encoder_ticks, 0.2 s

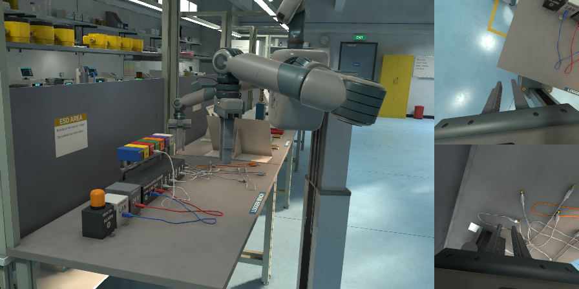R joints 63 69 -85 58 111 -76 65, 528 -641 918, -5 32 -95, -99 -13 1, 27. L joints 128 99 -116 134 -86 103 -132, 333 495 1150, 0 0 -100, 20 -98 0, 27. Torso joints 852. Base. Camera 392 1532 1405, -3 -98 -21, -100 3 4
2769,2829,1086,2706,3306,1185,2789,27,3507,3175,732,3576,1075,3216,550,27,852,0,0,2048

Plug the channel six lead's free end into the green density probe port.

2792,2898,1042,2925,3078,1284,2950,27,3507,3174,732,3575,1074,3215,550,27,852,0,0,2048
